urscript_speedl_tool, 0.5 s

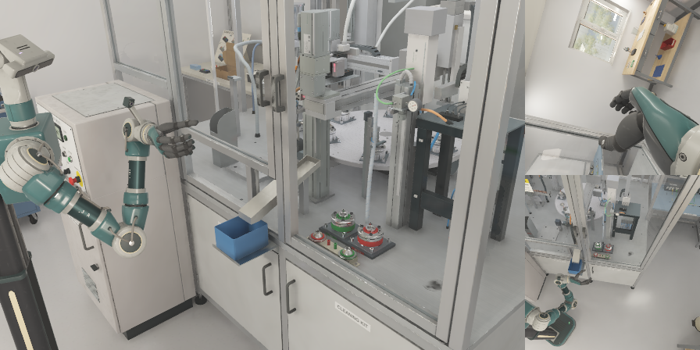R -211 434 1206, 96 -23 -14, -9 20 -98, 62, tips 15 9 124, 21 85 126, 4 86 126, -12 86 122, -27 84 110. Base. Camera 1034, -2 43 90, 100 5 0

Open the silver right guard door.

speedl(in_tool([-0.053, -0.168, 0.087, 0.64, -0.14, -0.06]), a=5)
rq_move(91)
set_thumb([0.000, 0.000, 0.000])
set_index([0.000, 0.000, 0.000])
set_middle([0.000, 0.000, 0.000])
set_ring([0.000, 0.000, 0.000])
set_little([0.000, 0.000, 0.000])
set_base([0.000, 0.000, 0.000])
